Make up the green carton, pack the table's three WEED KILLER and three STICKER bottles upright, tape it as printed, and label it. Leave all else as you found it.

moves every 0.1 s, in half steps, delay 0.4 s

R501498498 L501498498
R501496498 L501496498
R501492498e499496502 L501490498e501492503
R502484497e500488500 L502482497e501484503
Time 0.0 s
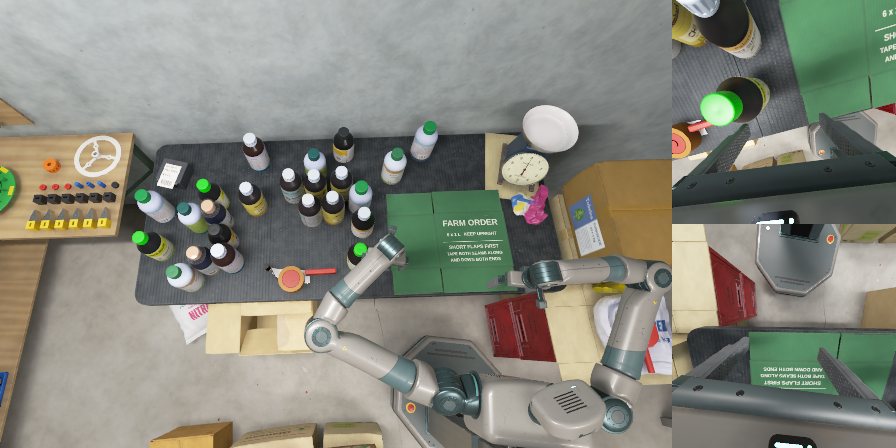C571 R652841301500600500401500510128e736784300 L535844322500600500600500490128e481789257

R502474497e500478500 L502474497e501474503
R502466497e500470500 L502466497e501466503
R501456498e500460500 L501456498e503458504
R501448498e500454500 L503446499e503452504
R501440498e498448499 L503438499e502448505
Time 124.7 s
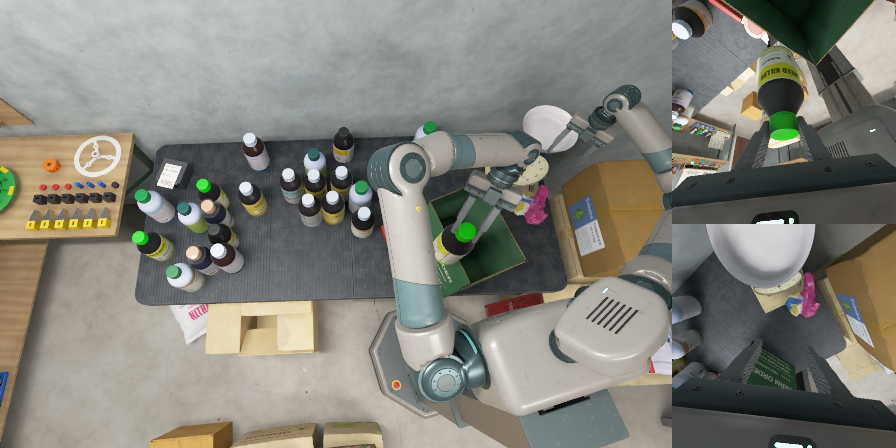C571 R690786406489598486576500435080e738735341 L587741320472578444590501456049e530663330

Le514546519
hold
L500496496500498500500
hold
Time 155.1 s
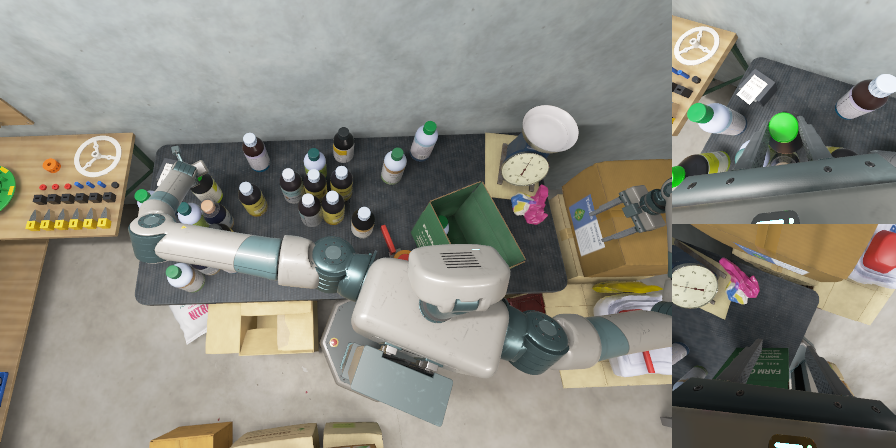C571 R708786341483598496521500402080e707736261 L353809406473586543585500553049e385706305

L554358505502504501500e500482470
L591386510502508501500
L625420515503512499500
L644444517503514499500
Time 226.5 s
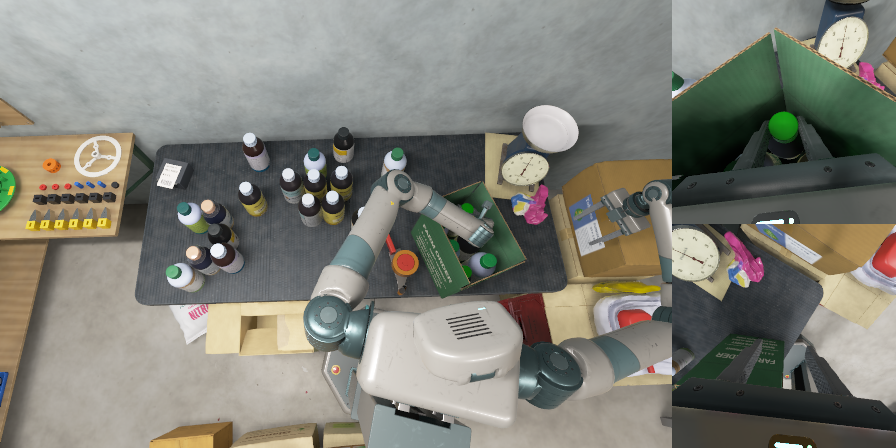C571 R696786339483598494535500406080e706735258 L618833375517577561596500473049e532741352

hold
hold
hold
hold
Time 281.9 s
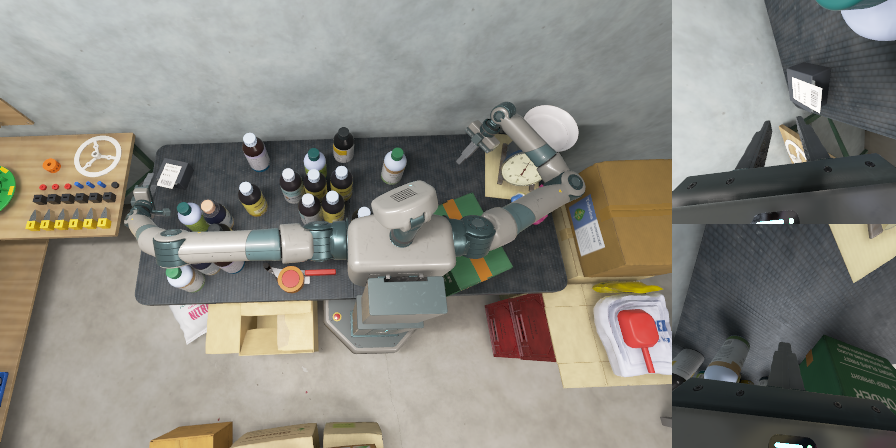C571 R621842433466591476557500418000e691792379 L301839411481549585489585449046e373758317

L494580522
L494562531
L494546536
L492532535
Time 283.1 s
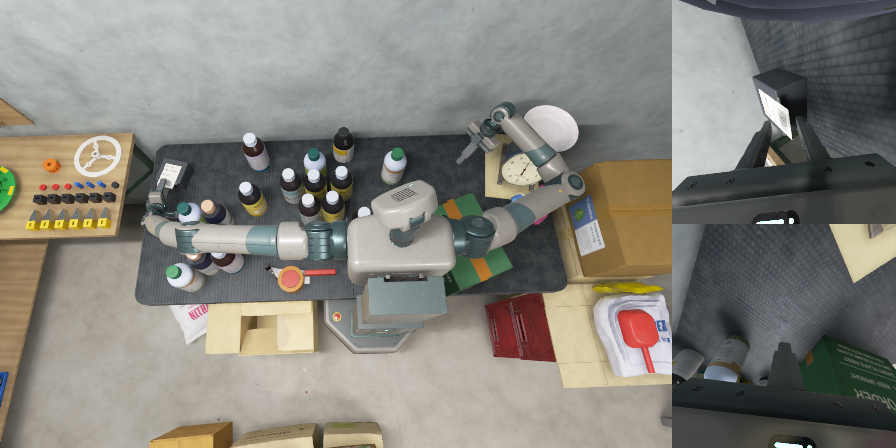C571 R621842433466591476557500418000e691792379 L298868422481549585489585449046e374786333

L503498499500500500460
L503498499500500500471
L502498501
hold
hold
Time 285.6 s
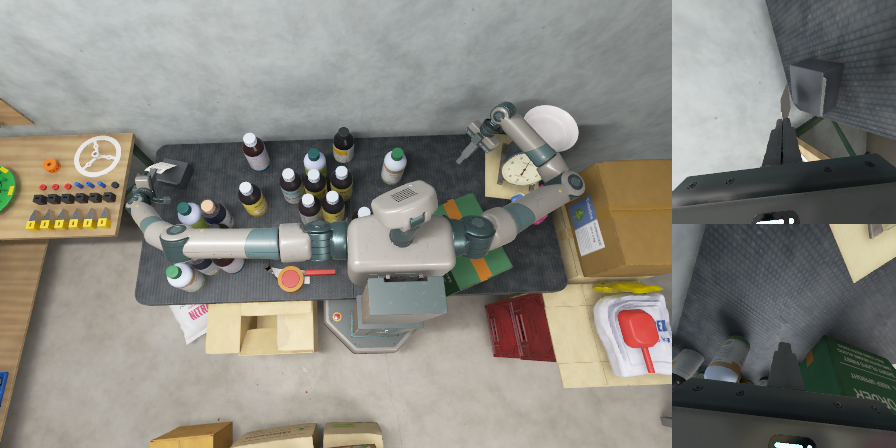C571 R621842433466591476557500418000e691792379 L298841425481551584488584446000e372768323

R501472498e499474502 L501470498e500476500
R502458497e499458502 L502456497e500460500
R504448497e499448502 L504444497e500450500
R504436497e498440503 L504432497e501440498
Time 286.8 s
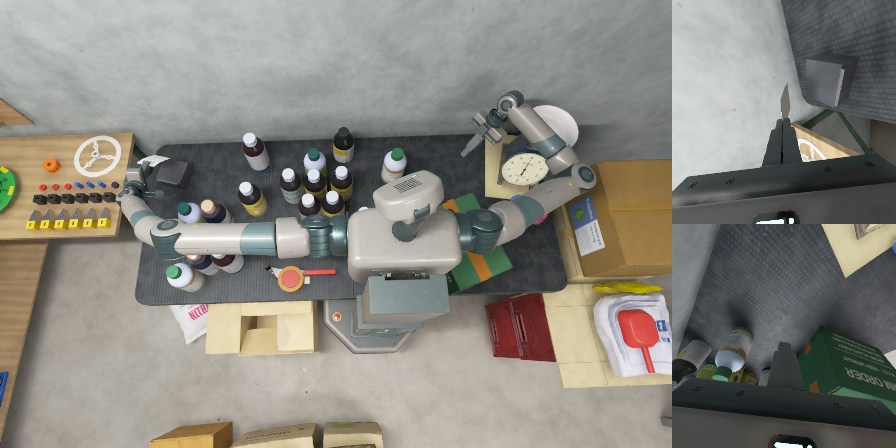C571 R621824433466591476557500418000e691774379 L298823425481551584488584446000e372750322

R504436497e498436503 L504434497e499438502
R501436498e498438503 L503434499e499440502
R501438498e498440503 L504436497e499440502
R501438498e498442503 L501436498e499442502
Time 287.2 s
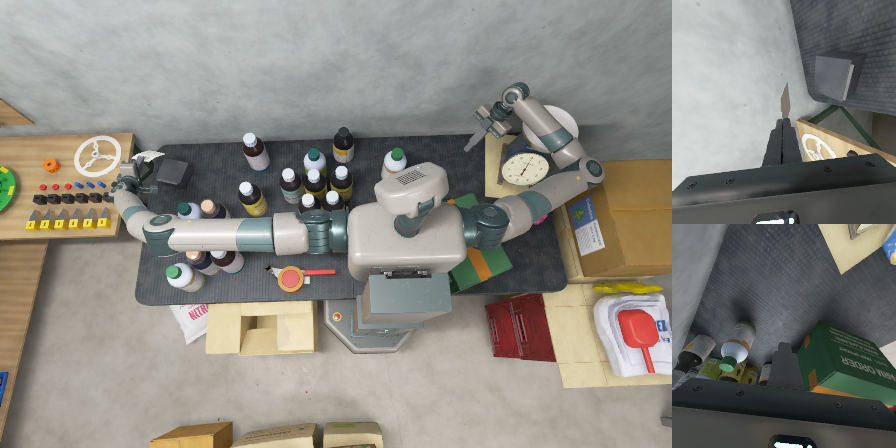C571 R621814433466591476557500418000e691764379 L298813425481551584488584446000e372740322

R502440497e498442503 L502438497e501442503
R504442497e499444502 L502440497e501446503
R504444497e499446502 L504442497e499446502
R503446499e498446503 L503442499e499448502
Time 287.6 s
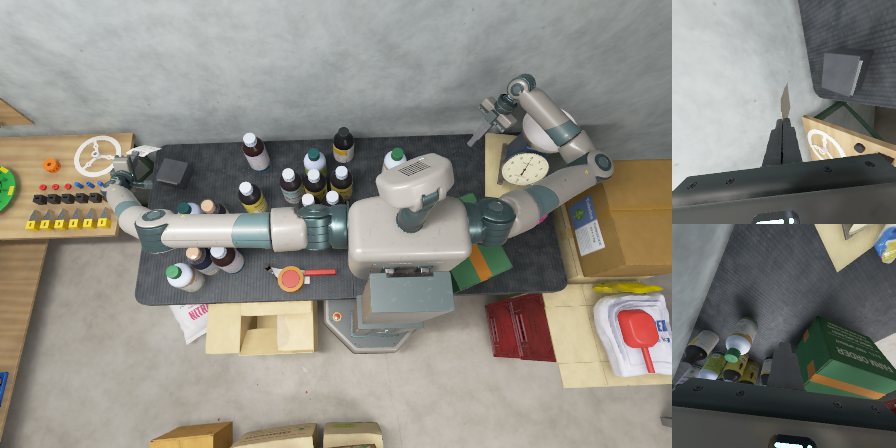C571 R621805433466591476557500418000e691755379 L298803425481551584488584446000e372730322

R501446498e498446503 L503442499e499448502
R501446498e498446503 L501442498e499448502
R502448497e499448502 L502446497e501448503
R502456497e497452501 L502454497e500454504
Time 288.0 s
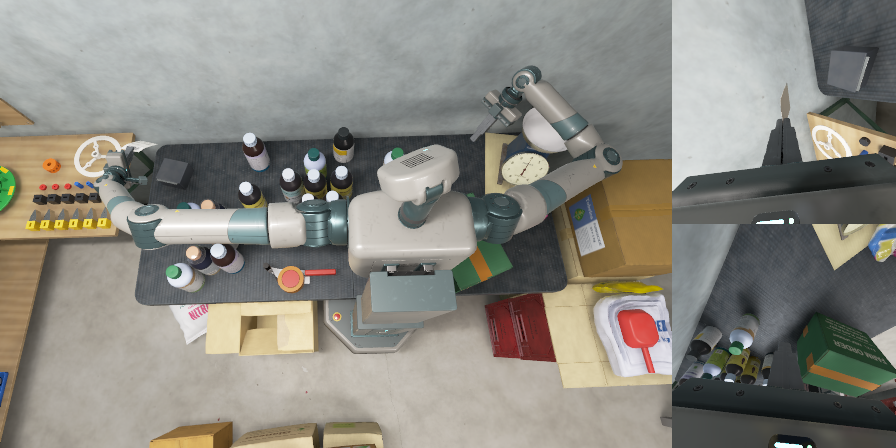C571 R621796433466591476557500418000e691746379 L298795425481551584488584446000e372721322

R504468497e496464503 L504466497e501464507
Re496478503
hold
hold
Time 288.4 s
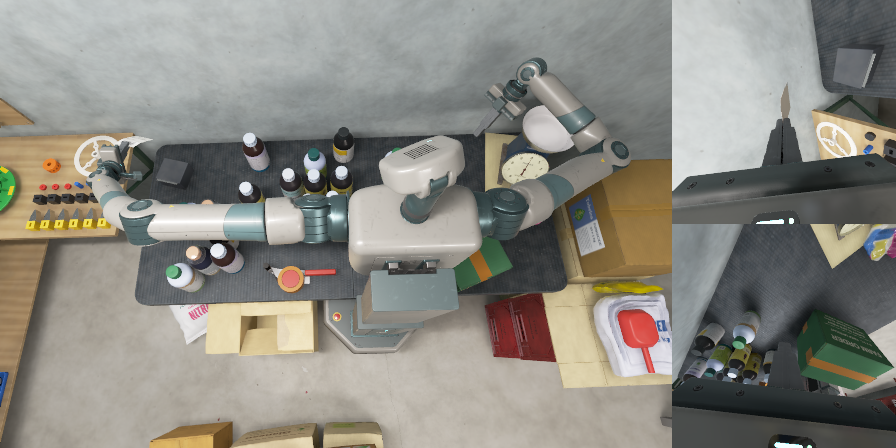C571 R621788433466591476557500418000e691738379 L298787425481551584488584446000e372713322

R501496498
hold
hold
hold
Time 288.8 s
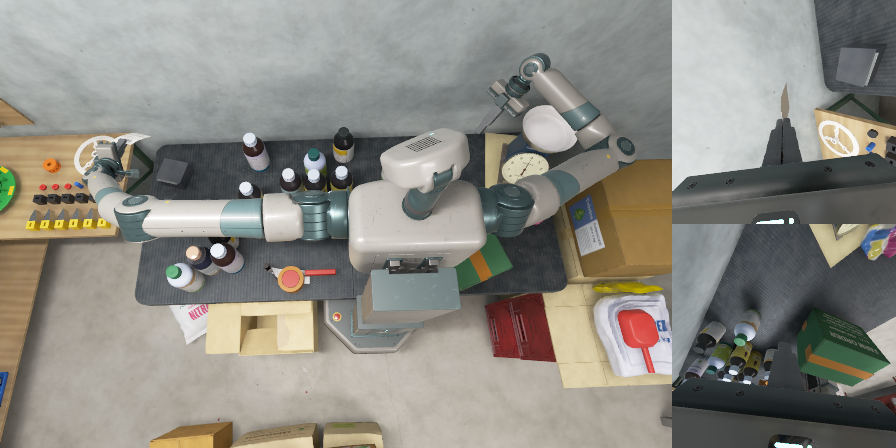C571 R621785433466591476557500418000e691735379 L298784425481551584488584446000e372711323

B498500499
B491499496
B479498491
B465496484
B452494478
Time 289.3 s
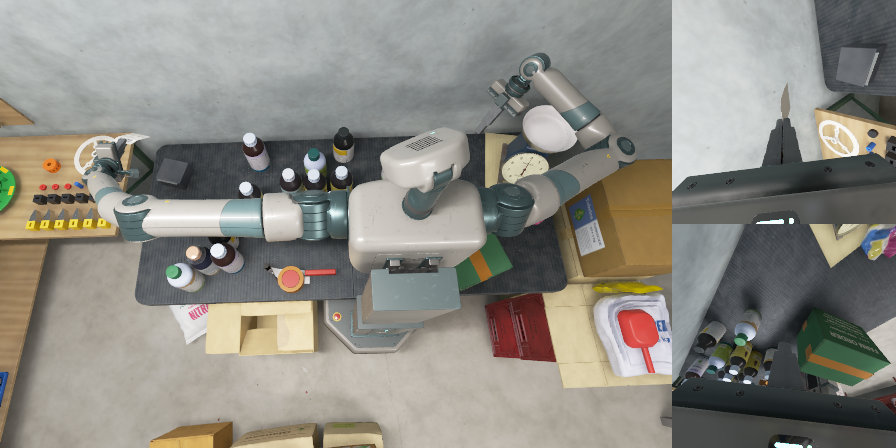C571 R621785433466591476557500418000e691735379 L298784425481551584488584446000e372710323

B442493474
B437493473
B436493472
B439493472
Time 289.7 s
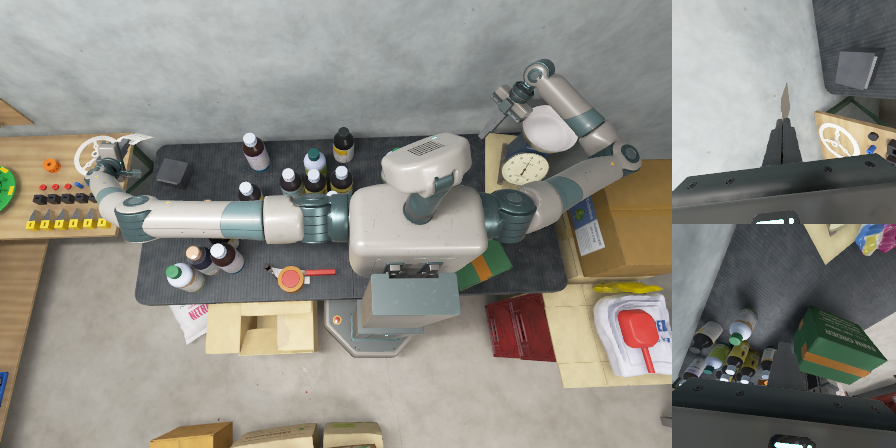C571 R626785421465591476555499416000e696734359 L303784424484552584487583446000e375710316

B445494474
B455495479
B467496485
B481497491
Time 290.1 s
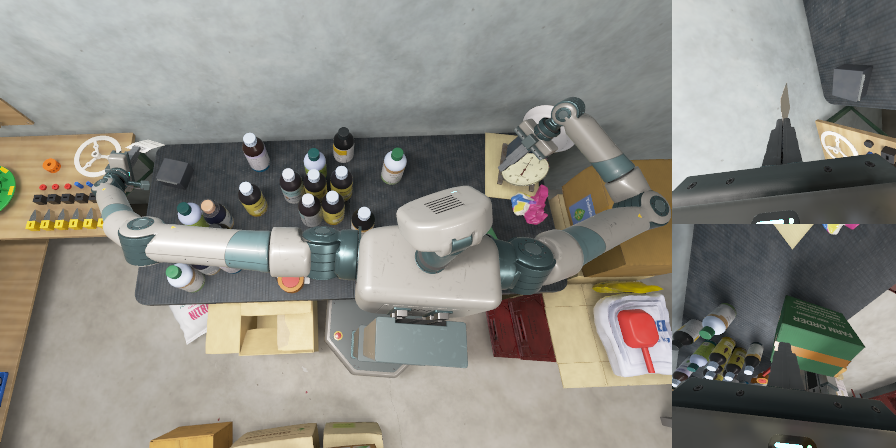C571 R638785386463591480548500412000e702735321 L317783414491551586482584448000e379711304

hold
hold
hold
hold
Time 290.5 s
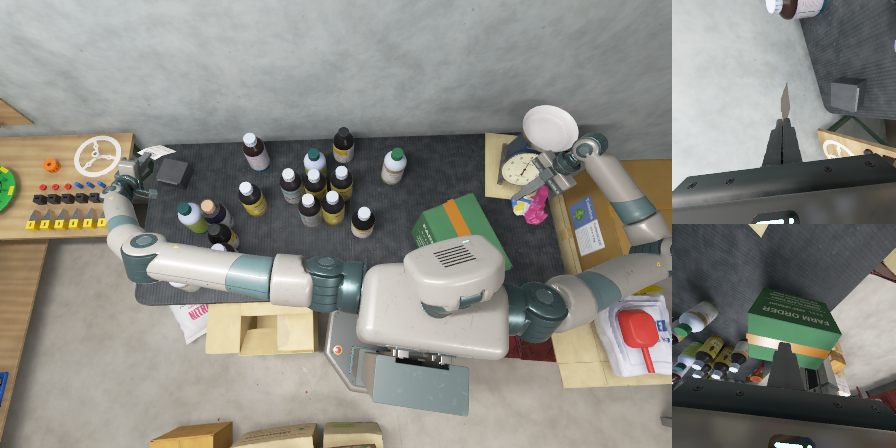C571 R644785363462591482543500410000e705735299 L325783409495551586480584449000e381711297

hold
hold
hold
hold
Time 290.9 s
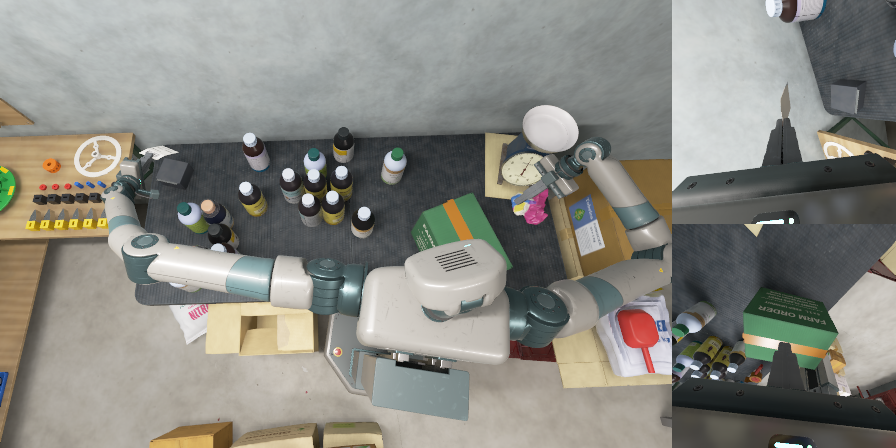C571 R645785365462591482543499410000e705735299 L326784411496551586480583449000e381711297

hold
hold
hold
hold
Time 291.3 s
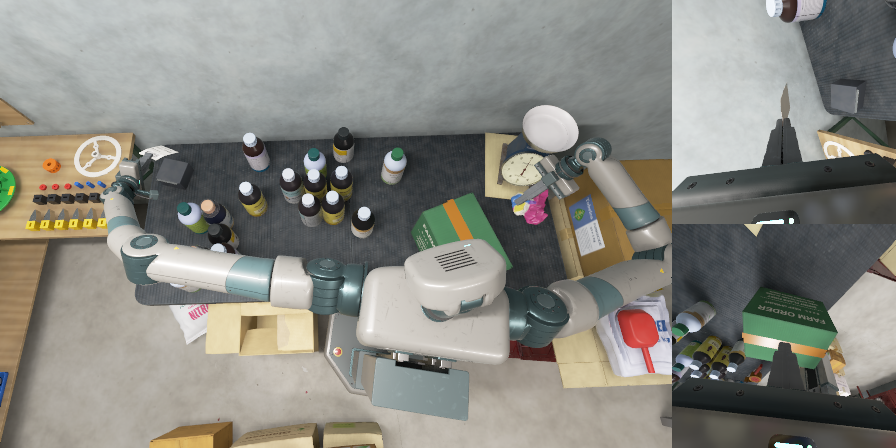C571 R645785363462591482543500410000e705735298 L325783409496551586480584449000e381710297

hold
hold
L546500516498508495500
L592504536499518490500
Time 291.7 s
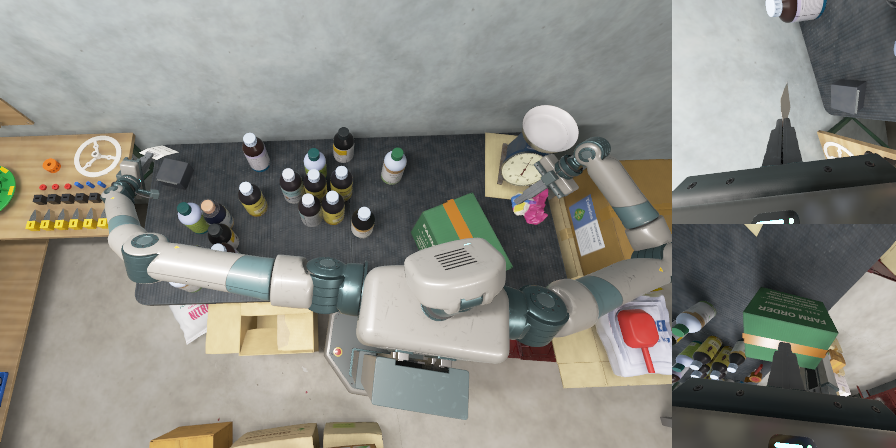C571 R645785364462591482543500410000e705735298 L325784410496551586480584449000e381710297

L632506551497526485500
L648506555497528485500
L652504555497528485500
L654504552497530485500
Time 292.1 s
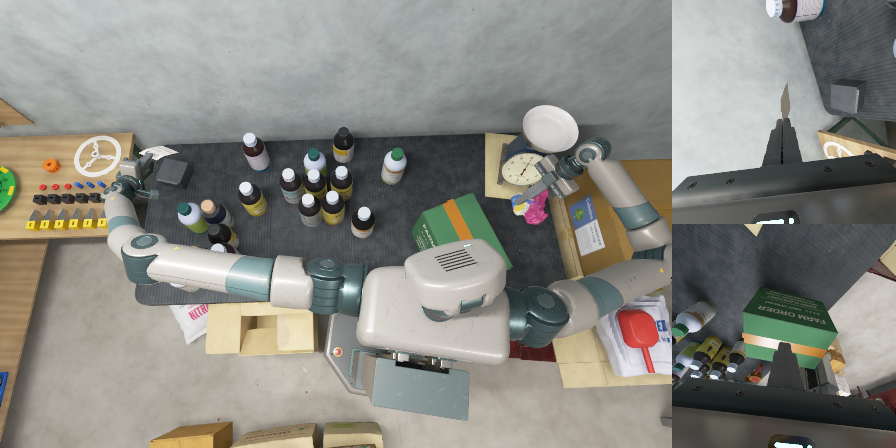C571 R645785363462591482543500410000e705735298 L328784411498551586480584449000e381710297

L654504547498530483500
L656504544498530483500
L658504540498530483500
L658502538500530484500
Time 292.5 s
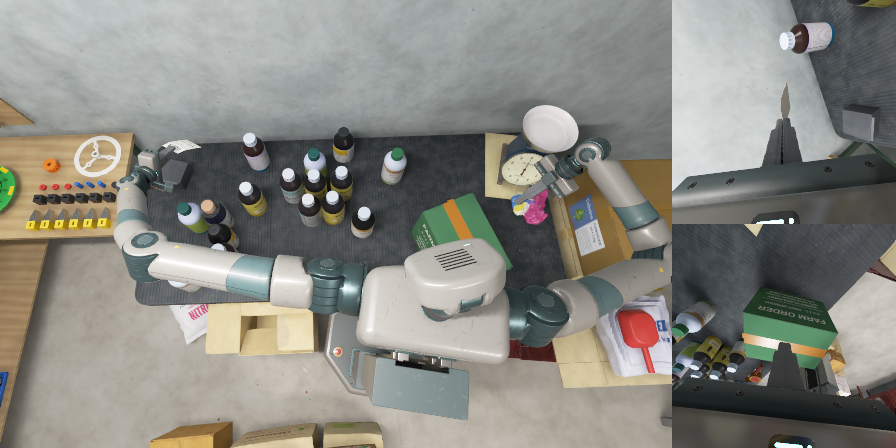C571 R645785363462591482543500410000e705735298 L350785420514552584479584451000e381712299

L660500534499530486500
L661500528499530486500
L663498525499530486500
L660498521499530486500
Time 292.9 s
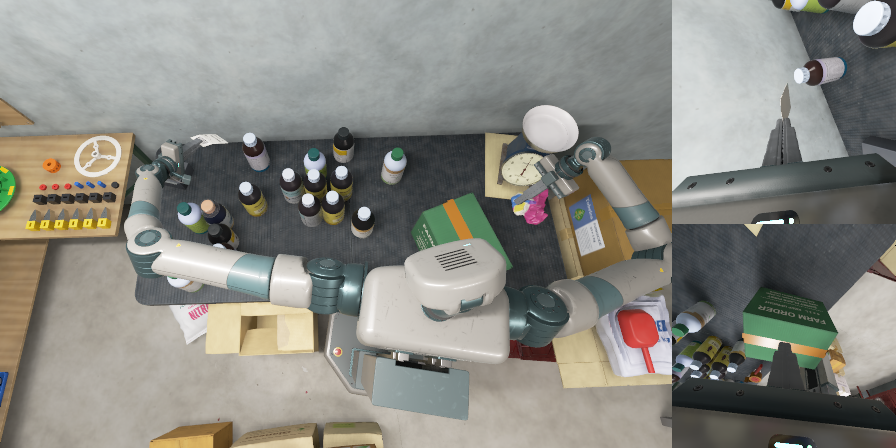C571 R645785363462591482543500410000e705735298 L373786427531552580479586453000e382715303

L661498519501530487500
L660496516501530487500
L662498510501530487500
L661498507501530487500
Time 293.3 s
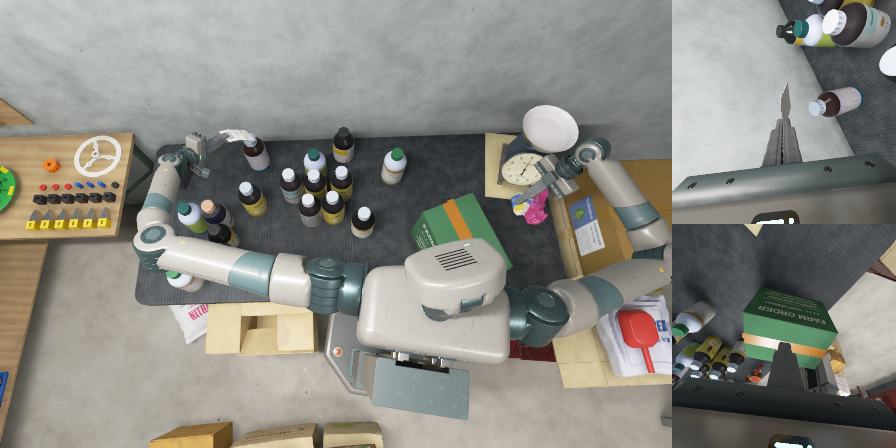C571 R645785363462591482543500410000e705735298 L397787432547549573479587455000e383720307

L661498503502530485500e522538551
L662496501502532485500
L662496497501532487500
L661496494501532487500
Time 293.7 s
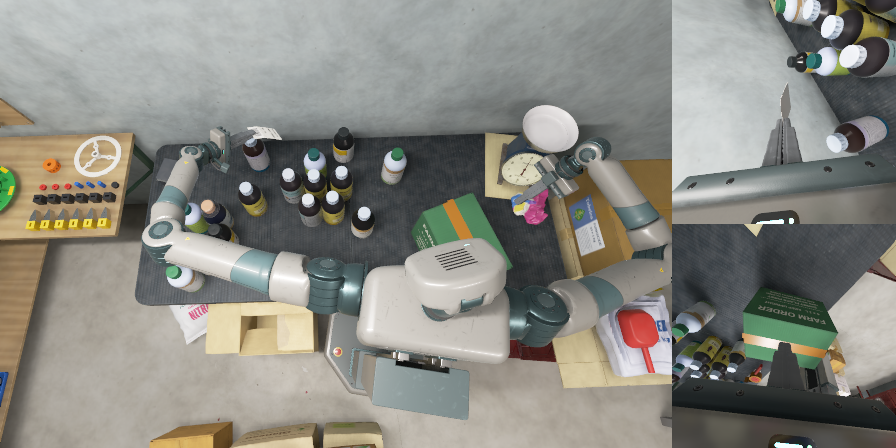C571 R645785363462591482543500410000e705735298 L422787435561545565478588459000e386726313

L661498487501532487500
L659498481502532488500
L659498479502532488500
L658496476502532488500
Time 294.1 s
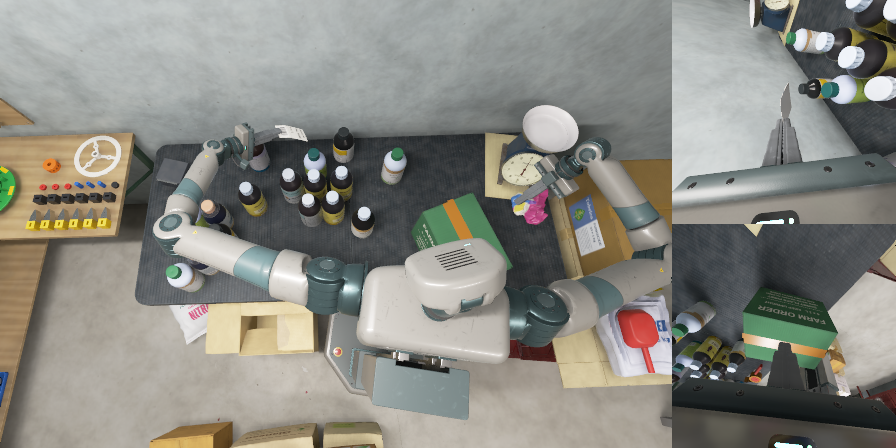C571 R645785363462591482543500410000e705735298 L446787436574540554478590463000e389731321

L658496472502532488500
L656496466502534488500
L657496462502534488500
L654498458504536489500
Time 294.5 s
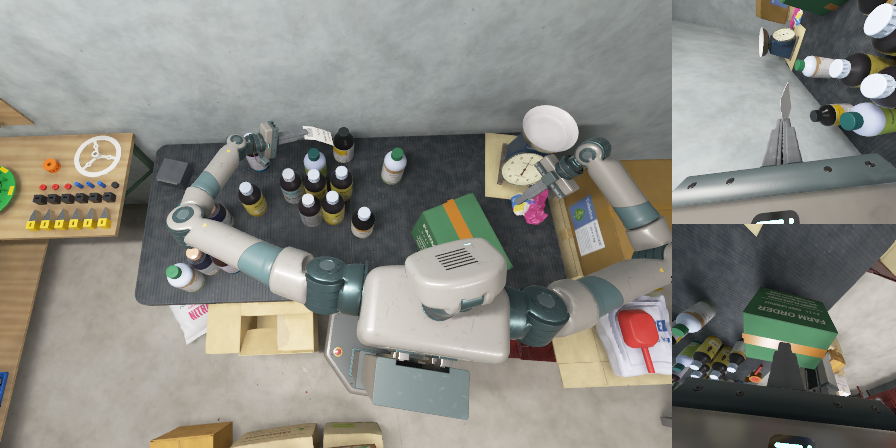C571 R645785363462591482543500410000e705735298 L471787434585534541478592467000e394738329

L653498452504536489500e562542565
L651498447505536487500
L649496443505536487500
L647498438504536489500
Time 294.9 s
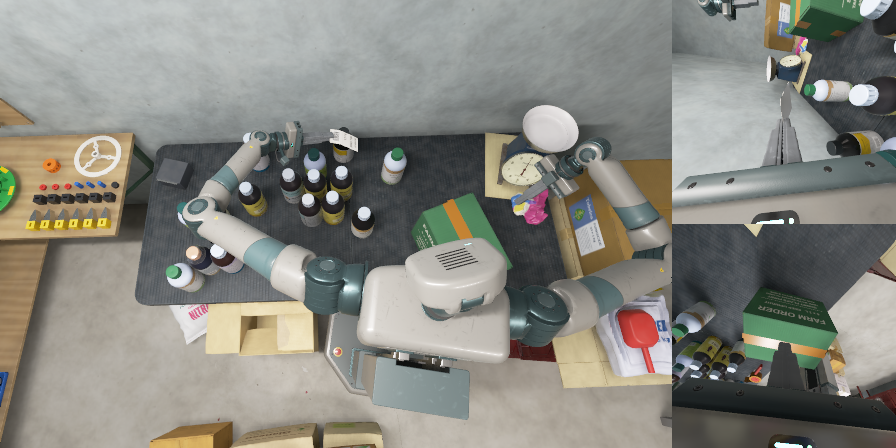C571 R645785363462591482543500410000e705735298 L495787429593528525479594472000e402745337

L643498433504538489500
L641498428504538489500
L638498421506538490500
L635498418507540488500
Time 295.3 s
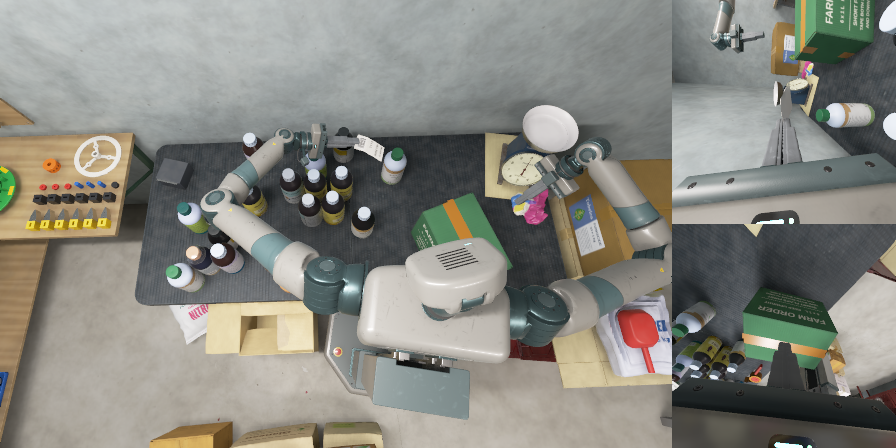C571 R645785363462591482543500410000e705735298 L518787422597521508481596478000e412752347

L632500411507540488500
R493500496 L627502408507542488500e600534551
R465512485500502500500 L622508401506542490500
R433528472500504500500 L618512396508544491500
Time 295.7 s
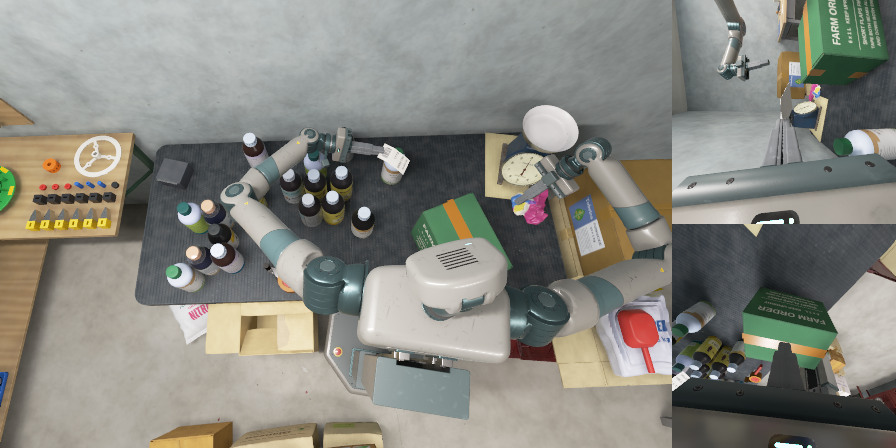C571 R645785363462591482543500410000e705735298 L540787411598516488482597484000e424758355

R405540461500508500500 L612518391508544491500
R392544456500508500500 L606522388508546491500
R388546454502508501500 L600526382509546489500
R387546453501508503500 L593528378510546490500
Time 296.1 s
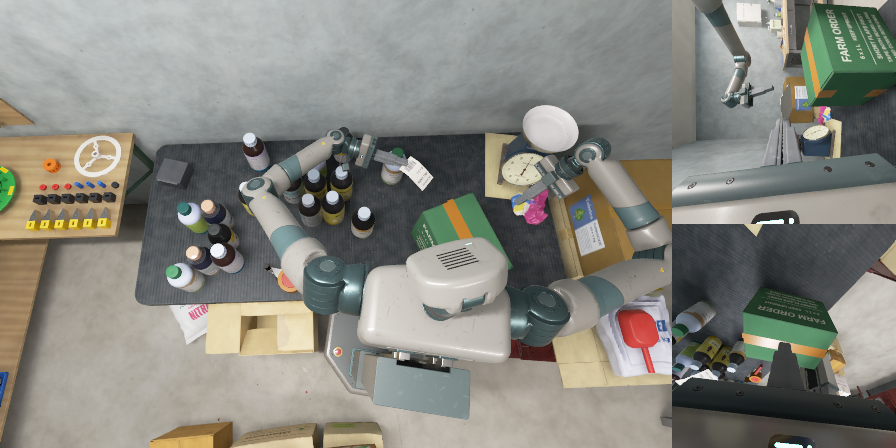C571 R643786363462591482542500409000e705736298 L560788398594511467486599491000e439764362

R386546454501508503500 L589532373510548490500
R392544456499508502500 L579530379509546491500
R419532468 L556522408507534495500
R452518480 L530512446
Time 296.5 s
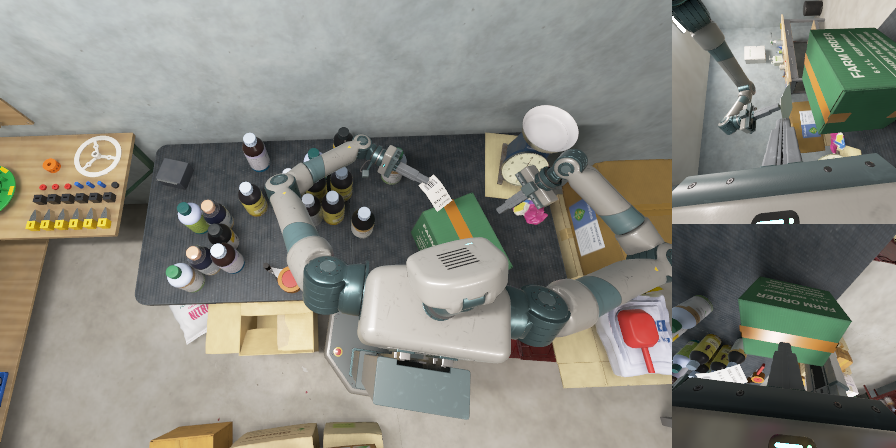C571 R627793356462591484539500408000e703741299 L577792381584507446490599498000e456770366

L511502476503508499500
L500500491
hold
hold
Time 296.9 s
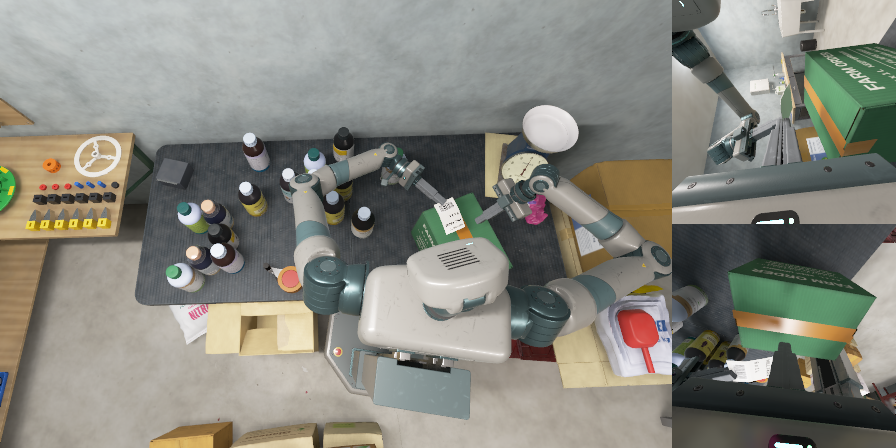C571 R613800351461591485535500406000e700747302 L589796364570507429495600504000e471773368

R499498497
hold
L494498499
R499498497
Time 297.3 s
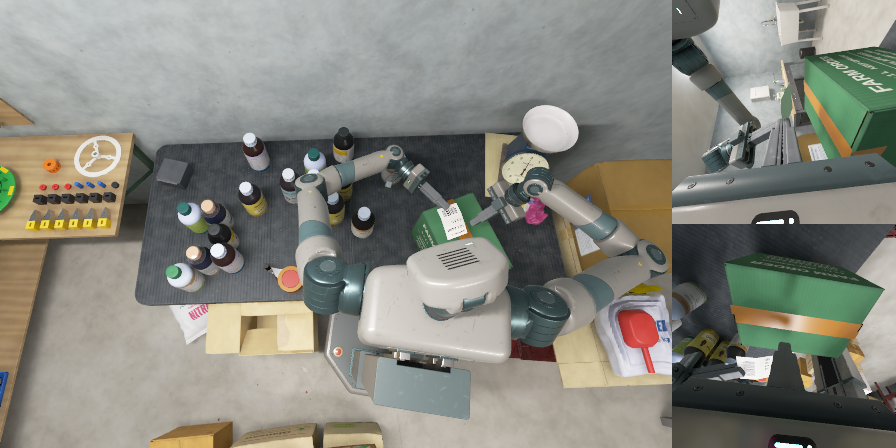C571 R611800350460591485535500406000e700747303 L590797362569507428495600505000e472773368

hold
hold
L497498498
hold
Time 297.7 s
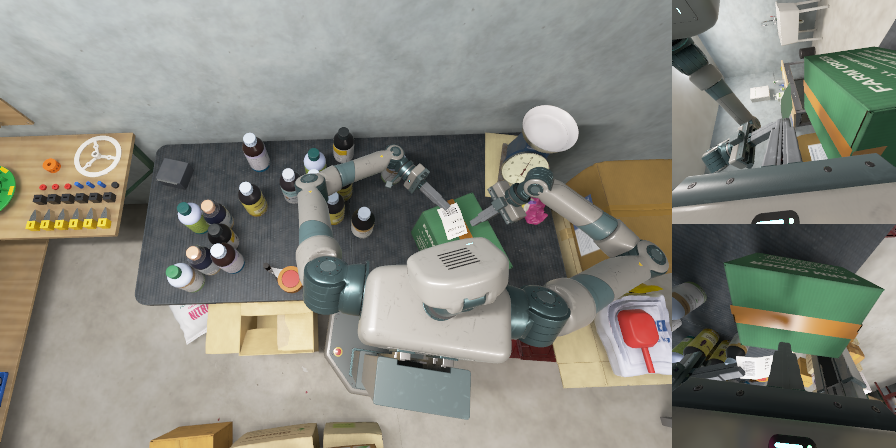C571 R611800350460591485535500406000e700747302 L590797362569507428495600505000e471773368

hold
L493540501502500501500
R490502497 L489576503506500501500
R460518494 L488596509516500504500
R425540490 L488588514526500507500
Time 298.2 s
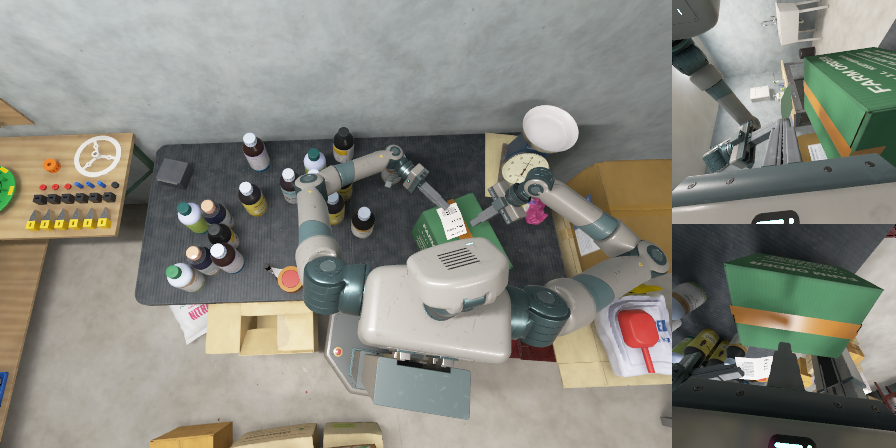C571 R612800350460591485535500406000e700747302 L589797362569507428495600505000e471773368

R407562489 L488572518534500512500
R409578490 L489560519538500514500
R431584496 L490552517540500515500
R454586497 L491544516536500513500
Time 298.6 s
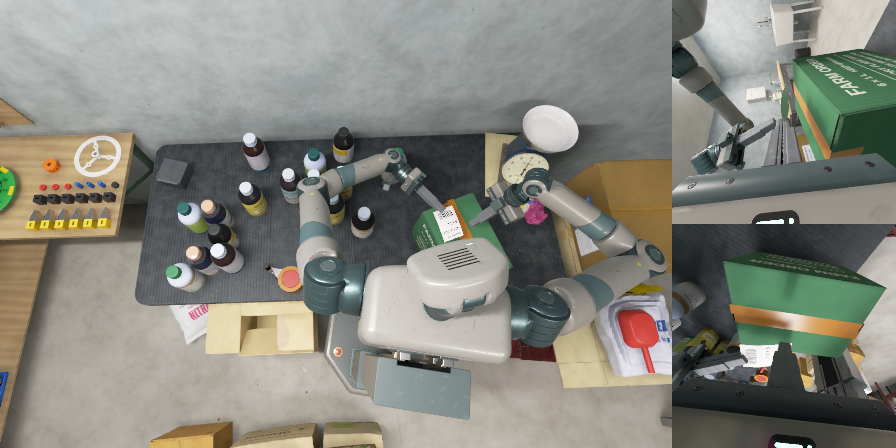C571 R608802349460591485535500406000e698749304 L588809364568513428493599511000e473776367

R476568498502502501500e480534503 L494530510526500510500
R488550498 Le498482512
R496536500 L497506501
R497528498
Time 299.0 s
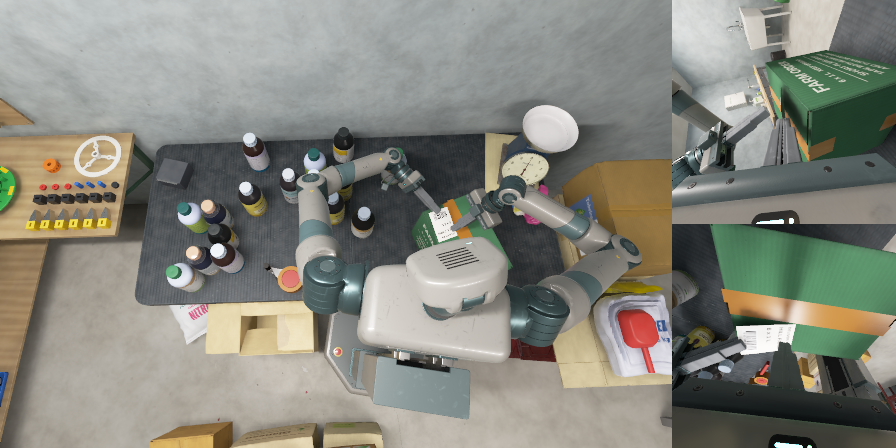C571 R596815349461591485535499406000e691759309 L587818367567531432486594530000e472772369

hold
hold
R498508499501500498500
L498498499500500500514
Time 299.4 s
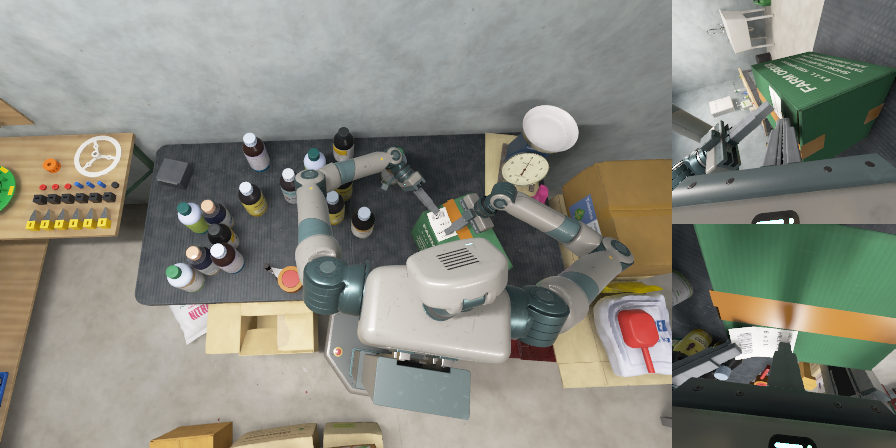C571 R594822349460590485534500406000e690762308 L586820367566537435484592536000e471770370

R498508499 L498494499
L498490499
hold
L495494504
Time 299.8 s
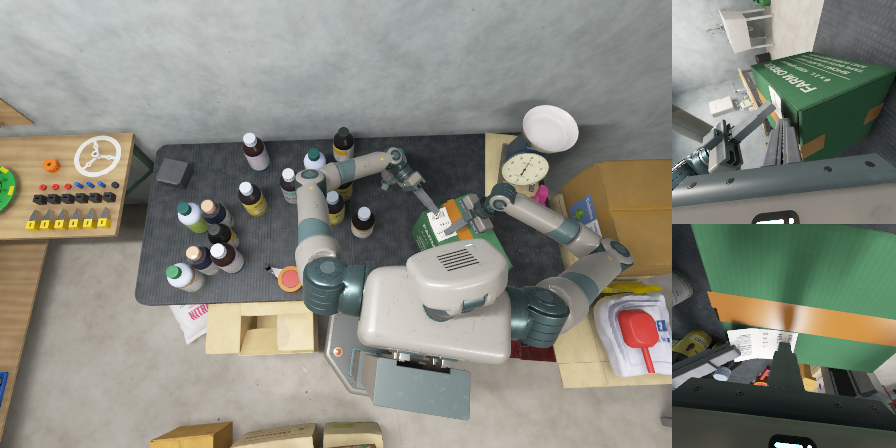C571 R594822349460591486535500406000e690762308 L586820367566538435484592536001e471770371

L490496517
L485496535500500500526
L477494549
R497508501 L468492553
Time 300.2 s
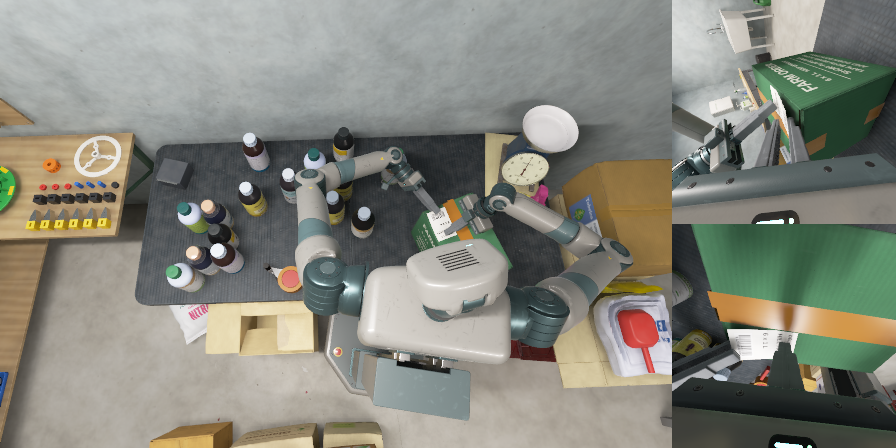C571 R594822349460591486535500406000e690762308 L586819368566538435484592536014e471769371

R493508517 L434498564
R485508535 L404486556
R479508555 L386470539
R474508563 L380466529
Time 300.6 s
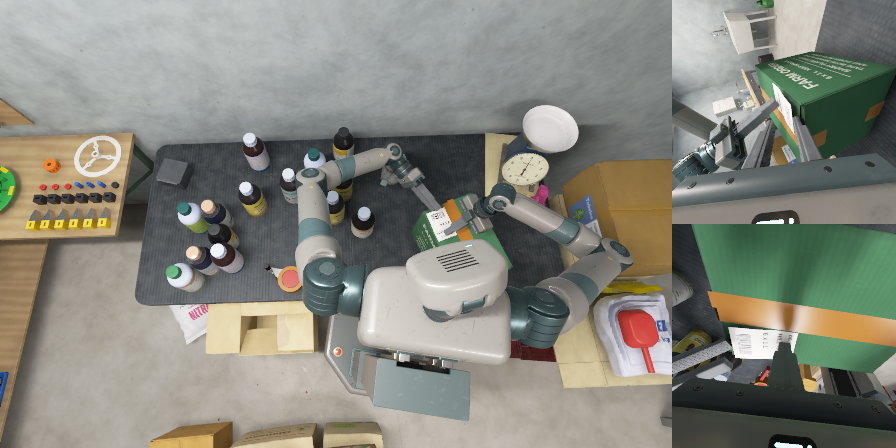C571 R594822348460591486534501406000e690762308 L584817372566536434484592535040e472768372

R470508566 L407472519
R470508570
R470508570
R472508567 L493498501
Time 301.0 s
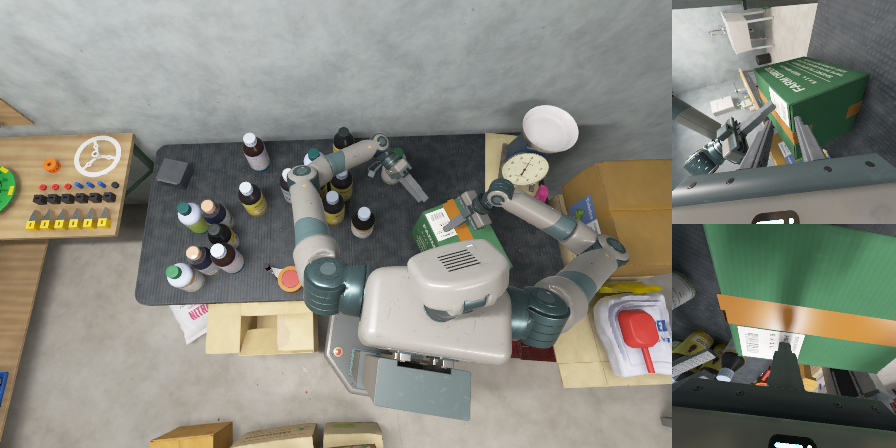C571 R593822354461591484535499406000e687763313 L569815380566538435483592536040e462765372

R477508554
R483502534506502501540
R495474518504502500540
R506442510506502501540
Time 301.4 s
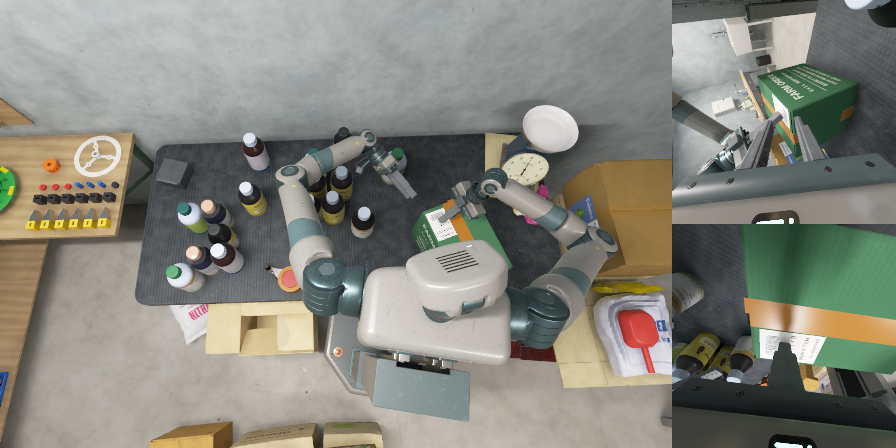C571 R590822363461591483535498406000e681764320 L563813381566538435484592536040e457763371

R533420498503500502520
R564416488
R587426480
R592434483
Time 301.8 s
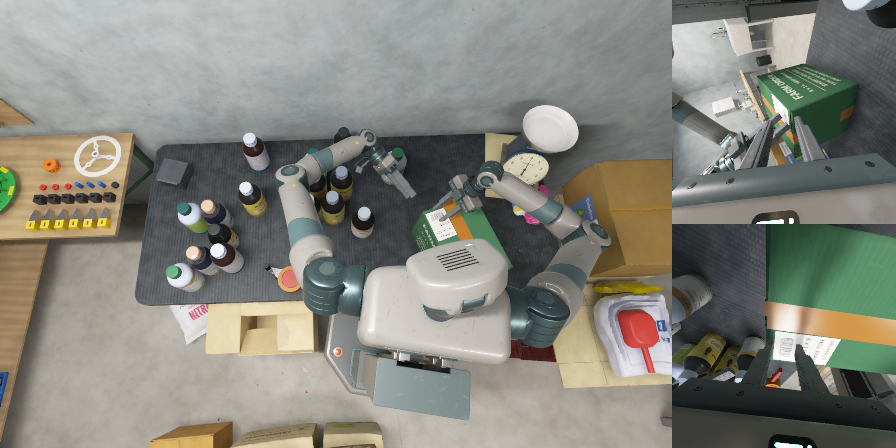C571 R588820368461591485534499406052e680763323 L562813382566537435484592536040e457763371

R570454486
R541474493
hold
hold
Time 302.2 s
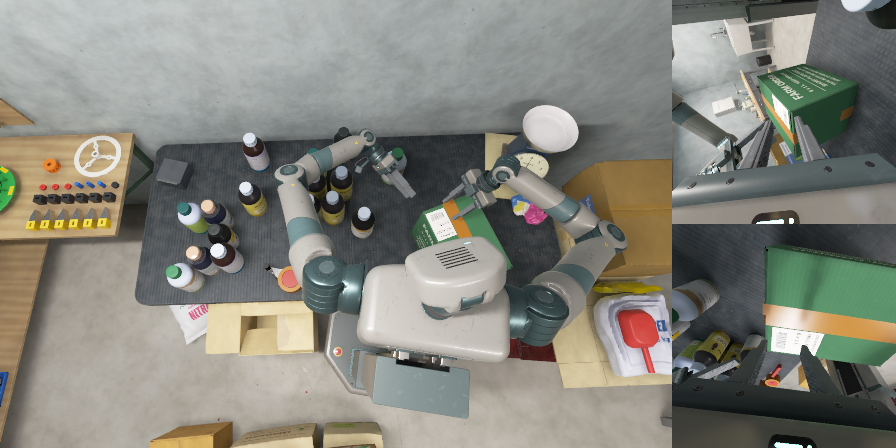C571 R599808366460591486534501406061e688755318 L562813381566538435484592536040e457763371

hold
hold
hold
hold
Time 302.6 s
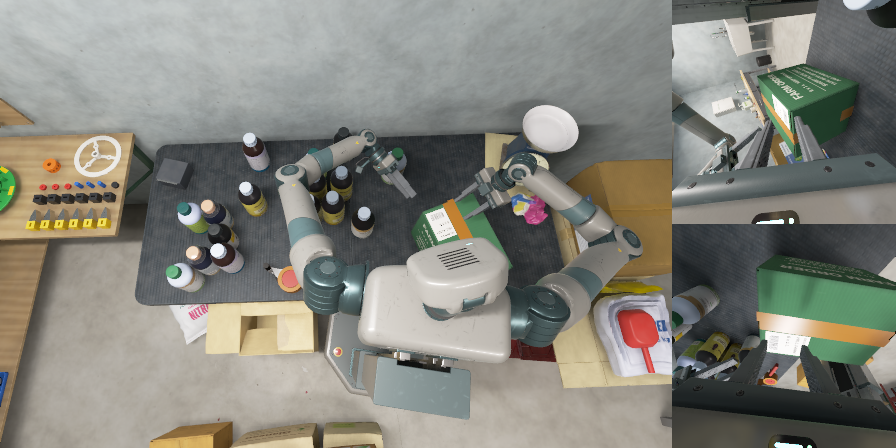C571 R604805365460591486535500406061e691753315 L562813382566538435484592536040e457763371

R537478500500500500540 L493486496502500501540
R578456500500500500540 L485474494502500501540
R613440495501504498540 L482464492500500500540
R629438483501508498528 L481460489500500500540
R629448462499518497500 L479458488500500500534
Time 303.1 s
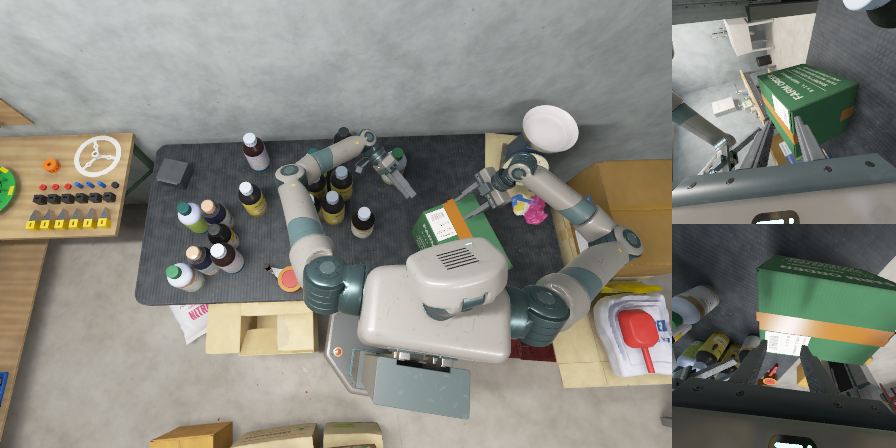C571 R605805365460591485535500406071e692752315 L562813381566538435484592536057e457763371

R627458445499528497500 L478458490
R620474425499536497500 L478458490
R613484412500544496500 L478458490
R608492402498548495500 L476458489
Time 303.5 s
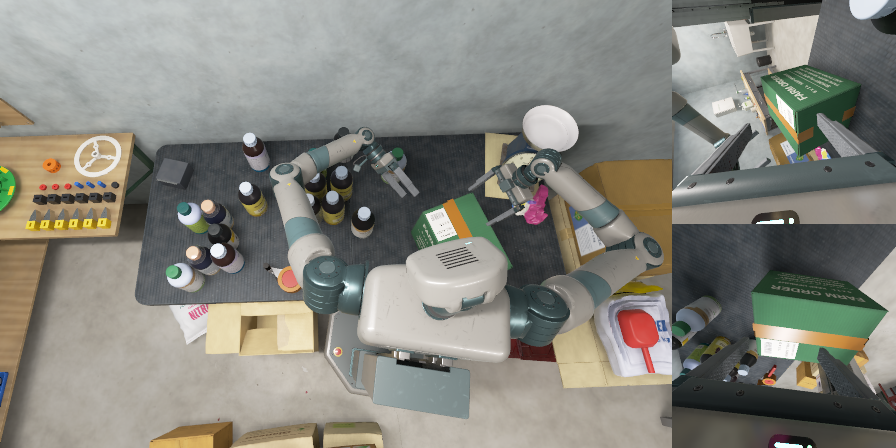C571 R623796364460591487531500405128e700744304 L560807380566538435483592537128e452760371

R603496397498550495500 L478458490
R600498395498550495500 L475458491
R597498396498550495500 L477460492
R598498394498552495500 L475460491
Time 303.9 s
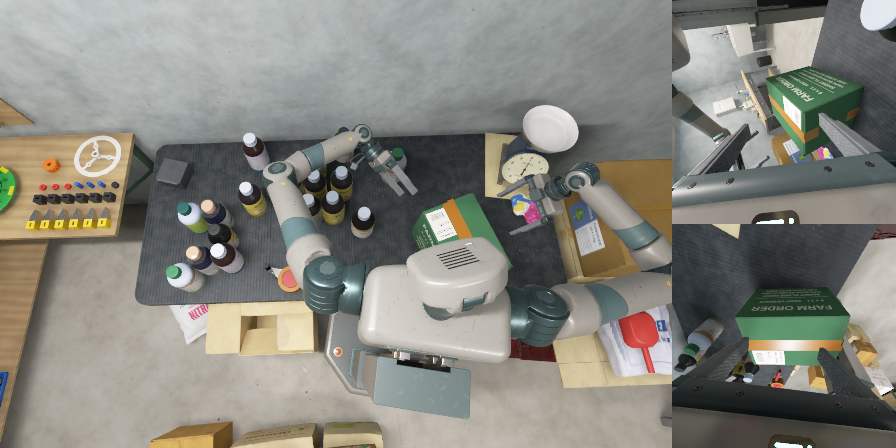C571 R642793352460592496510500401128e710732280 L557801379566538435483591537128e447757370

R600498395498552495500e481366361 L475460491e478476499
R601498394498552495500 L476458489e478476499
R600498395498552495500 L478458490e479476500
R601500394498552495500 L478458490e479480497
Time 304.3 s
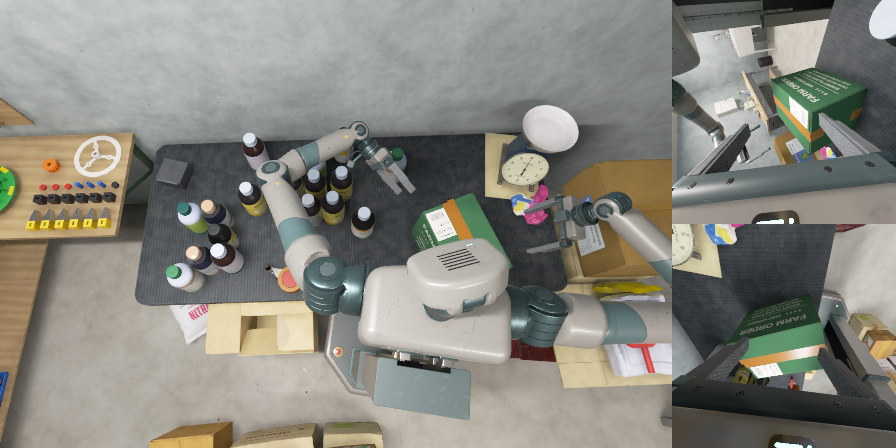C571 R657793336463593506483499401128e713713255 L554795378566538435483591537128e443754370

R596500398498548495500 L480462491e482480499
R572500424499536497500 L483472493
R542498454 L489482496
hold
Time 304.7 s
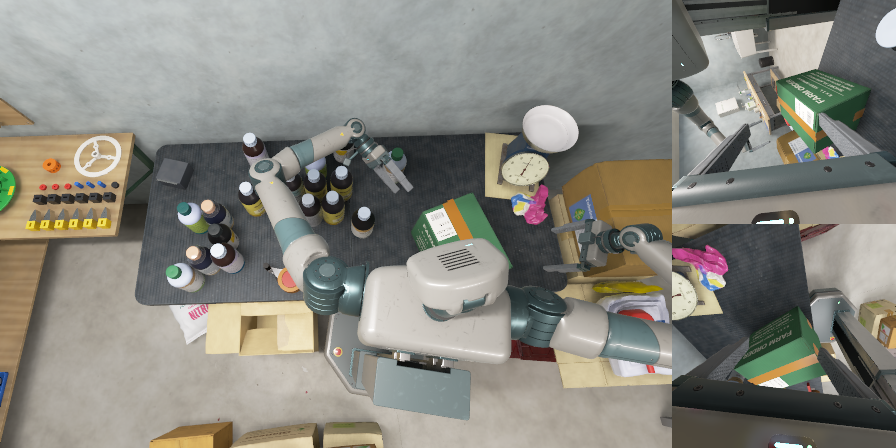C571 R673793321468593515457500410128e707693235 L550789377566538435483591537128e439750369

hold
hold
hold
hold
